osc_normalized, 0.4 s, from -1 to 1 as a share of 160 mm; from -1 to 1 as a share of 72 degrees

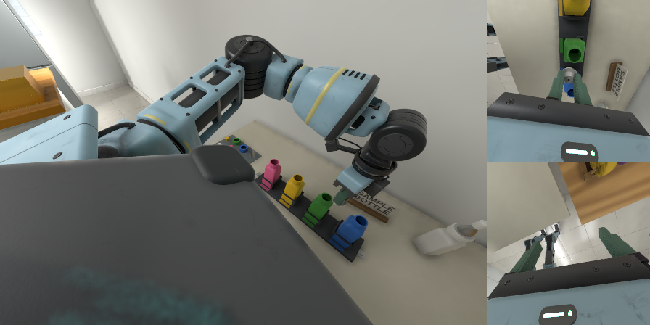R 352 -363 251, 0 -1 -100, 0 -100 1, 110. L 476 127 181, 0 2 -100, 100 0 0, 19. Base. Head 58 47. Camera 133 68 560, 36 59 -73, 85 -52 0

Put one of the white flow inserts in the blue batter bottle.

[0.000, 0.000, 0.000, 0.000, 0.000, 0.000, -1.00, 0.140, -0.362, 0.001, 0.000, -0.001, 0.069, 0.76, 0.000, 0.000, 0.000, 0.000, 0.000]
